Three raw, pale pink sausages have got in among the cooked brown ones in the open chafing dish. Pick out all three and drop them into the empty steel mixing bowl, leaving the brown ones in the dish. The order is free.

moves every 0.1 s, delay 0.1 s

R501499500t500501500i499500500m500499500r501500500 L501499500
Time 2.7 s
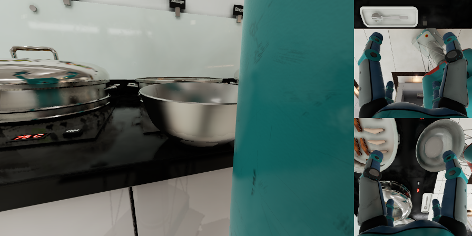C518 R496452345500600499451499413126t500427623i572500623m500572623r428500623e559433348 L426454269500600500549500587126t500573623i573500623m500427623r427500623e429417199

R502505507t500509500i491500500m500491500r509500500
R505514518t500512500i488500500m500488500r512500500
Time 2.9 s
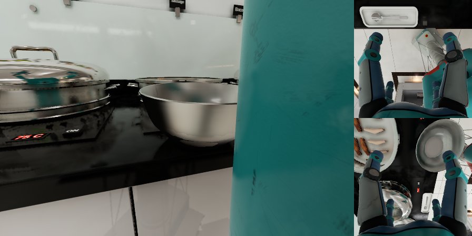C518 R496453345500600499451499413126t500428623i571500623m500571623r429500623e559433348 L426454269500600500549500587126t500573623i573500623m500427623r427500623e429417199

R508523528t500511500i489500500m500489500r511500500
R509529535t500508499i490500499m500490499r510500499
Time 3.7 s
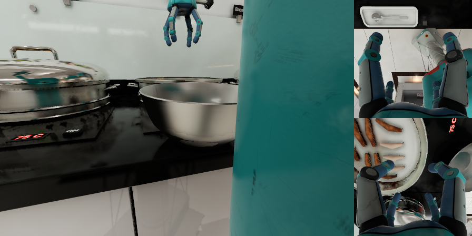C518 R503479376500600499451499413080t500450623i543500623m500543623r457500623e567446352 L426454269500600500549500587126t500573623i573500623m500427623r427500623e429417199

R509534537t500508500i495500500m500495500r505500500
R509536536t500509500i494500500m500494500r506500500
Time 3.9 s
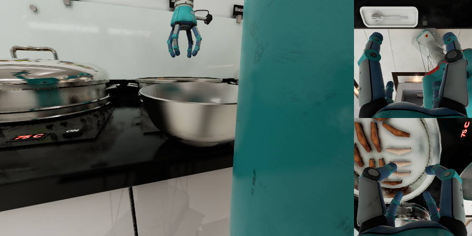C518 R505487385500600499451499413069t500455623i537500624m500537624r463500624e567447352 L426454269500600500549500587126t500573623i573500623m500427623r427500623e429417199

R508534531t500508500i499500500m500499500r501500500
R506528524t500507499i486500497m500486497r514500497
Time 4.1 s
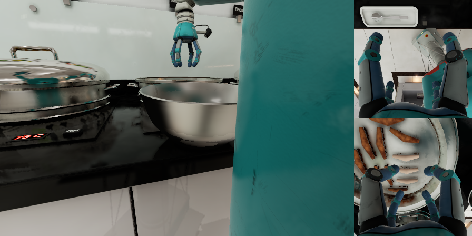C518 R506495391500600499450499414061t500460623i535500624m500535624r465500624e565448350 L424454268500600500550500586126t500573623i573500623m500427623r427500623e426416197

R503517515t500503500i498500500m500498500r502500500
R502506506t500506499i492500498m500492498r508500498
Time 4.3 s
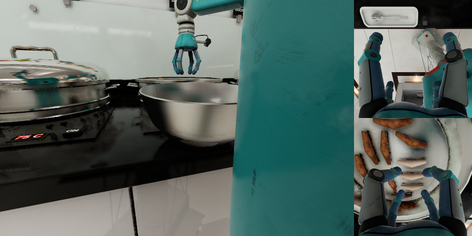C518 R508501398500600499451499413052t500464623i530500622m500530622r470500623e565449354 L426454269500600500549500587126t500573623i573500623m500427623r427500623e429417198

R501500500t500503500i504500501m500504501r496500501
hold
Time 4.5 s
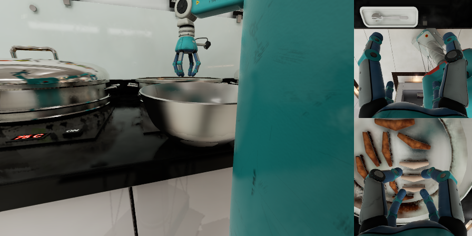C518 R508502398500600499451500413048t500467623i528500622m500528622r472500622e564449354 L426454269500600500549500587126t500573623i573500623m500427623r427500623e429417198

hold
hold
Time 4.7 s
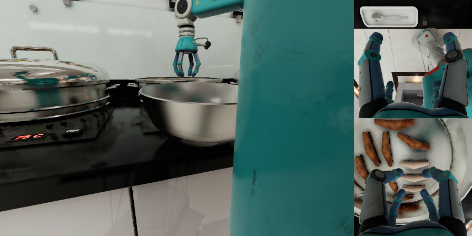C518 R507502396500600500450500414050t500468623i531500623m500531623r469500623e563449351 L424454268500600500550500586126t500573623i573500623m500427623r427500623e426416197

hold
R501497499
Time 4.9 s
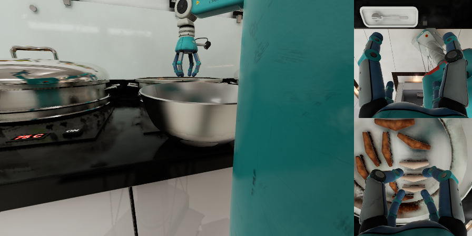C518 R508502398500600500451500413051t500468623i532500623m500532623r468500623e565449354 L426454269500600500549500587126t500573623i573500623m500427623r427500623e429417199

hold
hold
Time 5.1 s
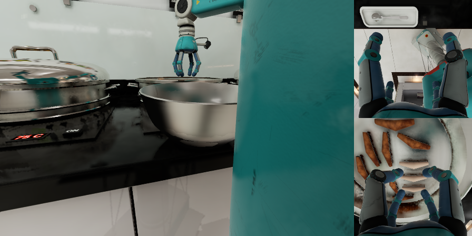C518 R508502398500600500451500413051t500468623i532500623m500532623r468500623e565449354 L426454269500600500549500587126t500573623i573500623m500427623r427500623e429417199

R501501499
R502514498
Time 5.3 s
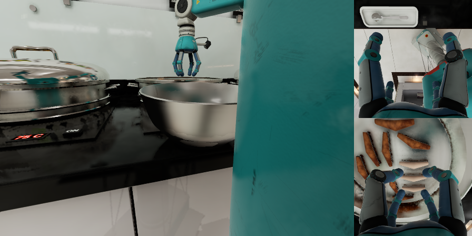C518 R508502398500600500451500413051t500468623i532500623m500532623r468500623e565449354 L426454269500600500549500587126t500573623i573500623m500427623r427500623e429417199

R503529498
R503536499
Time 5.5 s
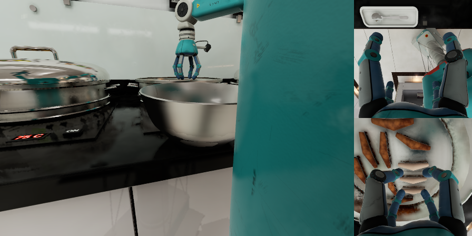C518 R507506396500600500450500414051t500468623i532500623m500532623r468500623e564449351 L424454268500600500550500586126t500573623i573500623m500427623r427500623e426416197

R502538499
R501532499
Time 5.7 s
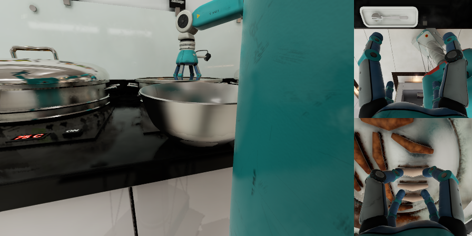C518 R509515398500600500451500413051t500468623i532500623m500532623r468500623e565451354 L426454269500600500549500587126t500573623i573500623m500427623r427500623e429417199

R500524499t500504500i496500500m500496500r504500500
R500517499i495500500m500495500r505500500
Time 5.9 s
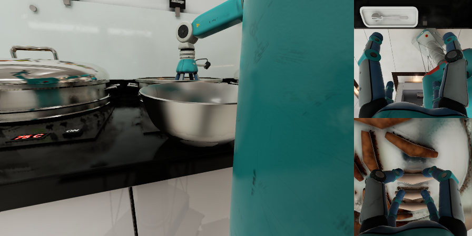C518 R509522398500600500451500413051t500468623i532500623m500532623r468500623e565452355 L426454269500600500549500587126t500573623i573500623m500427623r427500623e429417199

R501511499t500504500
R501505500t500503499i494500498m500494498r506500498
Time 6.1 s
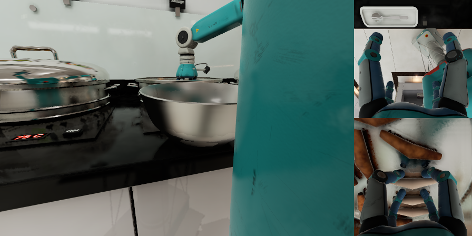C518 R509525397500600500451500413044t500471623i529500623m500529623r471500623e564452355 L426454269500600500549500587126t500573623i573500623m500427623r427500623e429417199

Rt500501500i499500500m500499500r501500500
Rt500503500i495500499m500495499r505500499
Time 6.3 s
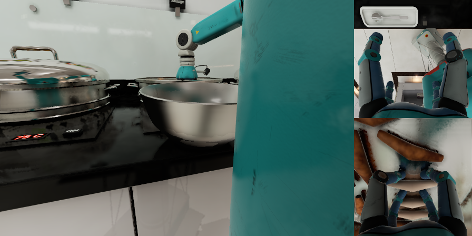C518 R509527398500600500451500413040t500473622i526500622m500526622r474500622e564452355 L426454269500600500549500587126t500573623i573500623m500427623r427500623e429417199

Rt500499501i501500501m500501501r499500501
Rt500502501i497500501m500497501r503500501
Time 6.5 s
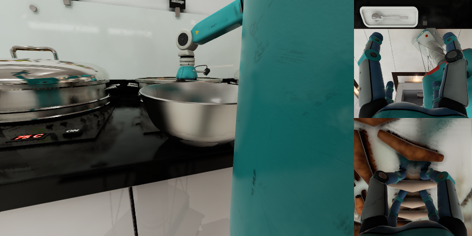C518 R509527398500600500451500413038t500474623i525500623m500525623r475500623e564452355 L426454269500600500549500587126t500573623i573500623m500427623r427500623e429417199

Rt500510500i501500500m500501500r509500500
Rt500503499i496500499m500496499r504500499
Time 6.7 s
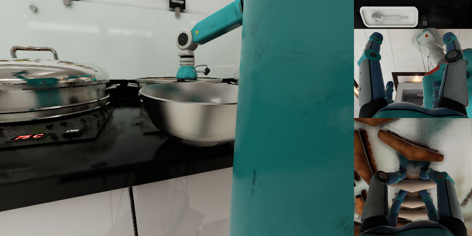C518 R509526398500600500451500413038t500474623i525500623m500525623r475500623e564452355 L426454269500600500549500587126t500573623i573500623m500427623r427500623e429417199

Rt500505497i491500496m500490496r508500496
R501497499t500504497i490500496m500489496r509500495
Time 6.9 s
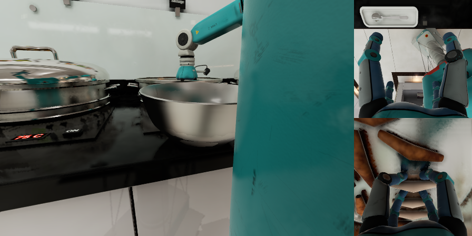C518 R509526398500600500451500413034t500477623i524500623m500524623r477500624e564452355 L426454269500600500549500587126t500573623i573500623m500427623r427500623e429417199

R501491499i492500497m500492497
R500484500i495500499m500496499
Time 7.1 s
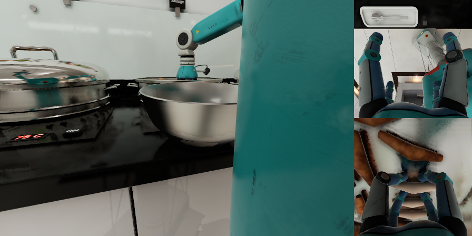C518 R509526397500600500451500413029t500478622i521500621m500520621r479500622e564452355 L426454269500600500549500587126t500573623i573500623m500427623r427500623e429417199

R500475500
R501467499i496499499m499497499r506499498
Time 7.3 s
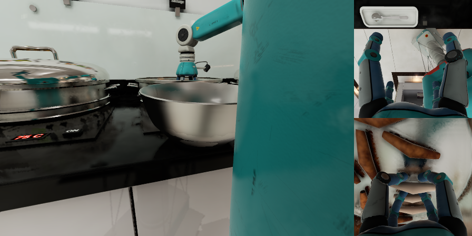C518 R509522398500600500451500413029t500478622i521500622m500521622r479500622e564452355 L426454269500600500549500587126t500573623i573500623m500427623r427500623e429417199

R501460497501501500500i496499499m499496499r506499498
R501458494
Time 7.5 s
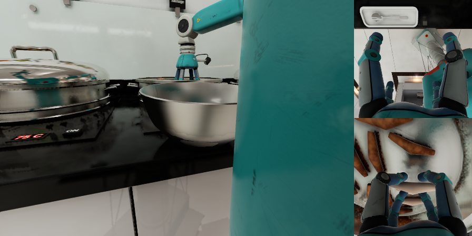C518 R509514397500600500450500413029t500478622i521500622m500521622r479500622e566451354 L426454269500600500549500587126t500573623i573500623m500427623r427500623e429417199

R500463493i496499499m499496499r506499498
R500470494i496499498m499496498r506499497
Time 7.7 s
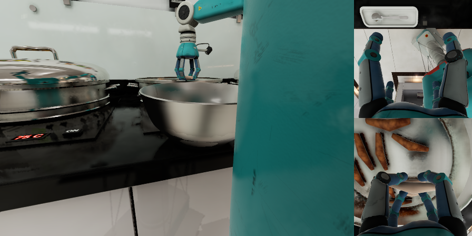C518 R509505396500600501450501413029t500478622i521500622m500521622r479500622e567451353 L426454269500600500549500587126t500573623i573500623m500427623r427500623e429417199

R501482496i496498498m499496498r506499497
R501493498i496498498m498496498r506498497
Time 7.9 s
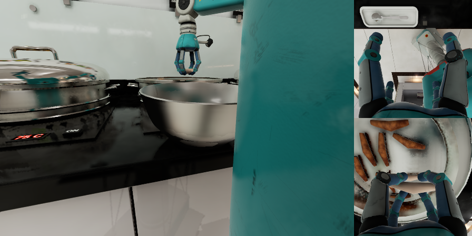C518 R509500395500600501450501413029t500478622i521500622m500520622r479500622e568450353 L426454269500600500549500587126t500573623i573500623m500427623r427500623e429417199

Ri496498499m498497499r506498498
Ri496498498m498497499r506498498
